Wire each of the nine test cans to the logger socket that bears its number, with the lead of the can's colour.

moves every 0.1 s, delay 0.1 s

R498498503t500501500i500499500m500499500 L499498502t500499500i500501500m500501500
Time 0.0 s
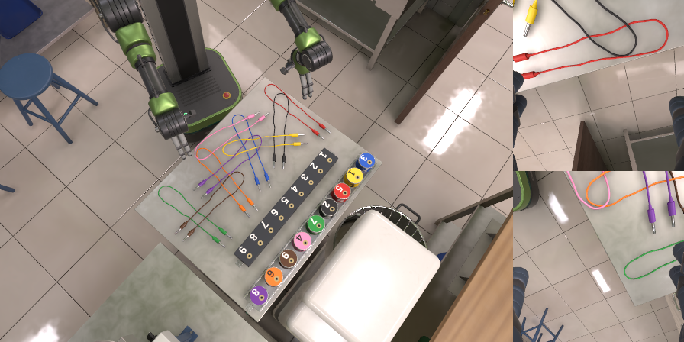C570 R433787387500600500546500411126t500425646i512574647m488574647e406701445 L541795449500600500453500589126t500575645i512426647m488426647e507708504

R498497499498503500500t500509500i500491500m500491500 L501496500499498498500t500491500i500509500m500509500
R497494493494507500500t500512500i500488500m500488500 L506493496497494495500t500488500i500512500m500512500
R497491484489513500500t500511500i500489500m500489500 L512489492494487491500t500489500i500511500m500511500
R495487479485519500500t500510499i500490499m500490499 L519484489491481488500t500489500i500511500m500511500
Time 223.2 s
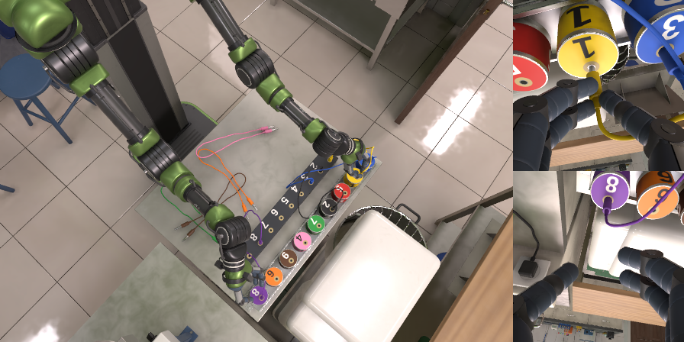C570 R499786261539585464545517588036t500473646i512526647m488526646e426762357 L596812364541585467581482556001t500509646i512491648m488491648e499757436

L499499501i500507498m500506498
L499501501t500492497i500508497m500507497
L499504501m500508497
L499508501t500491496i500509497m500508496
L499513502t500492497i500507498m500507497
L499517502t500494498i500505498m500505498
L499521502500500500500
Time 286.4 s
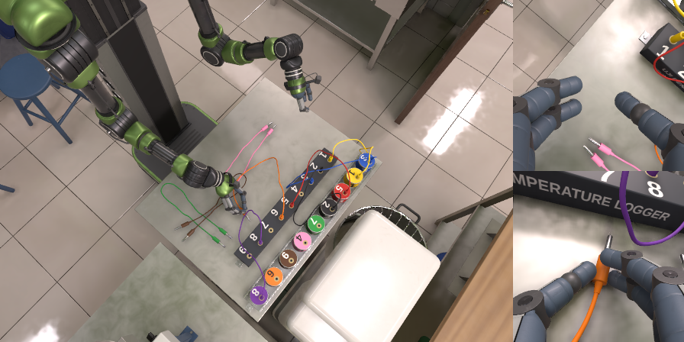C570 R488837336553558438446467423006t500489645i512509647m488515647e378795406 L548796425540591489490493401029t500524645i512477647m488478646e464793483

R498502500t500501500i500499500m500499500
Rt500509497i500494497m500491497
Rt500518491i500488493m500484494
Rt500522487i500483491m500479491
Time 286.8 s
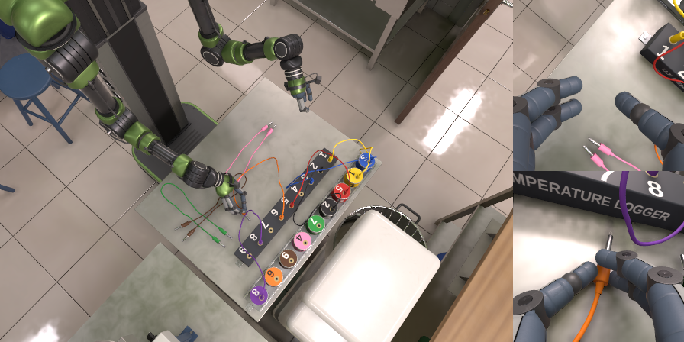C570 R488838336553558438446467423003t500491645i512506646m488516647e378795406 L548796424540591489490493401029t500524645i512477647m488478646e464793483

Rt500519489i500487493
Rm500477490
Rt500517491
hold
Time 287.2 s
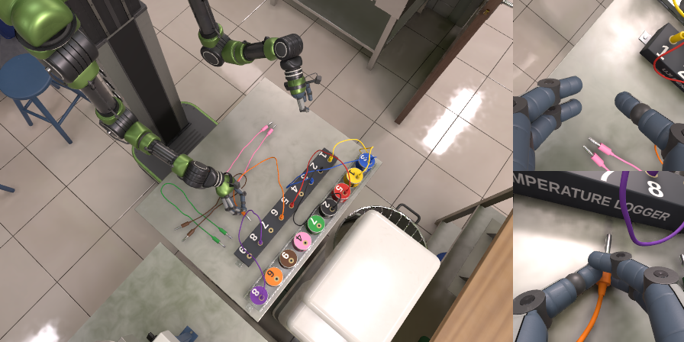C570 R488838336553558438446466423000t500495642i512500643m488516647e378795406 L548796424540591489490493401029t500524645i512477647m488478646e464793483

R497500502
R495498504500498502500
R490492509497495504500
R485485515494491507500
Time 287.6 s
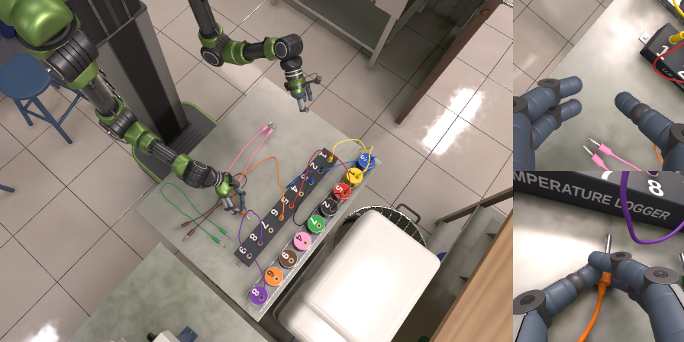C570 R487838336553559438448465422000t500495643i512500643m488515647e378795406 L548796424540591489490493401029t500524645i512477647m488478646e464793483

R482475520490485512500t500512495i500494497m500481492
R481466522486479517500t500506498i500498499m500486494
R485456515482473522500t500505499i500499500m500486495
R491448505479469525500t500509496i500497498m500485494
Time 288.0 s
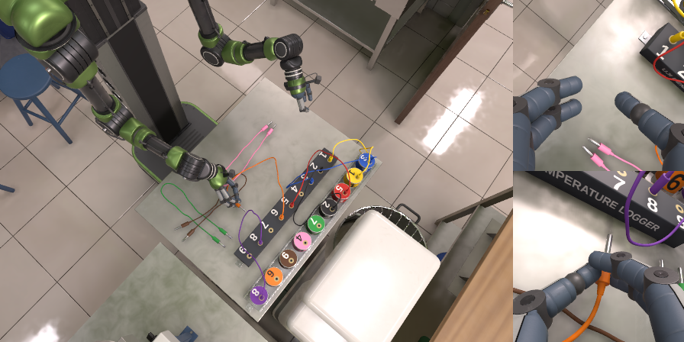C570 R482829343555559441469449420000t500493644i512501643m488515647e374795409 L548795424540591489490493401029t500524645i512477647m488478646e464793483

R500444489477467527500t500512494i500494497m500483493
R509446475476466528500t500515492i500492496m500482492
R515452462475466528500t500517491i500491495m500480491
R519458454474467527500t500518490i500490495m500478490
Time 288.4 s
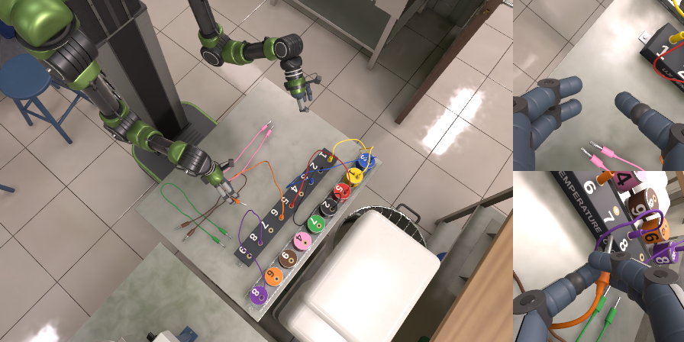C570 R482811339558562447518427434000t500494644i512500643m488515646e383794403 L548796424540591489490493401029t500524645i512477647m488478646e464793483

R521465449474467526500
R522470447474467526500t500518490i500490495m500477490
R523475445476467527500
R524479444478468529500
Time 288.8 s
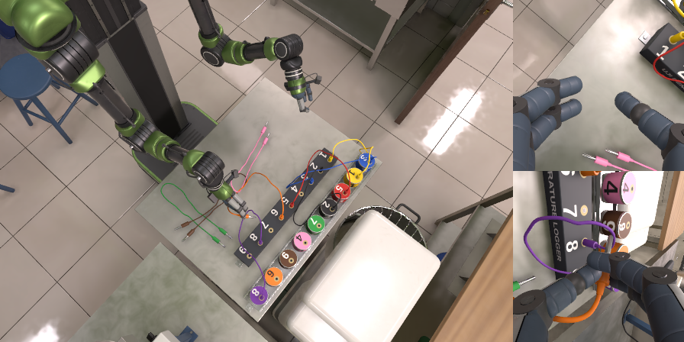C570 R490800322559565451560425473000t500494643i512499643m488515646e402789390 L548796424540591489490493401029t500524645i512477647m488478646e464793483

R525483443479469530500
R525485442478468530500
R525487441478467529500t500520488m500479491
R525489441477467528500
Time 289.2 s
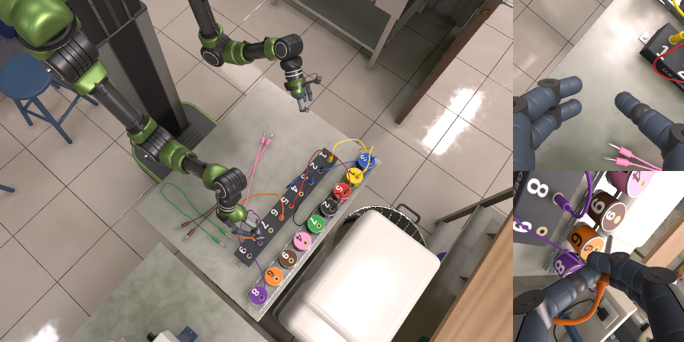C570 R498795302552573456585450517000t500494643i512499643m488515647e418779378 L548796424540591489490493401029t500524645i512477647m488478646e464793483

R525492442476467528500
R526497442476466527500
R523507448477467526500
R519522458478468524500
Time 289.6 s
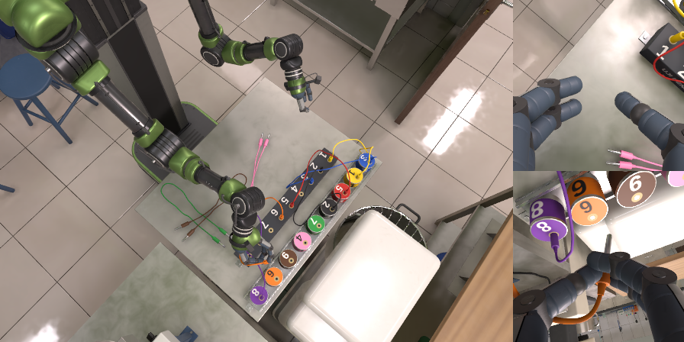C570 R507793281545577455580488559000t500495643i512499643m488515647e428769369 L548796424540591489490493401029t500524645i512477647m488478646e463793483

R512534473482474520500
R507539486487482513500
R503536496492489507500
R501528500496494503500
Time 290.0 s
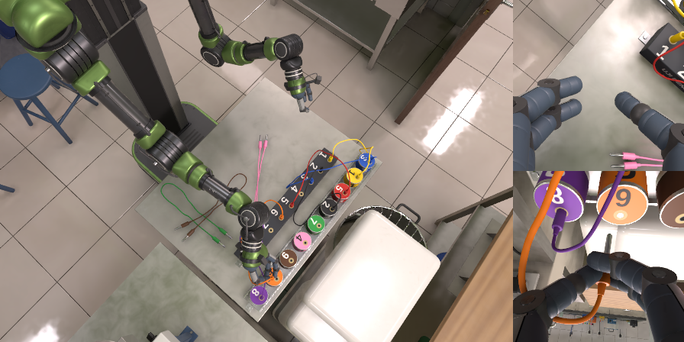C570 R511803271540578452560517578000t500495643i512499643m488515647e431764365 L548796424540591489490493401029t500524645i512477647m488478646e463793483

R500517502t500517491i500492496m500480492
R499508501t500511495i500497498m500485494
Rt500507497i500501500m500489496
hold
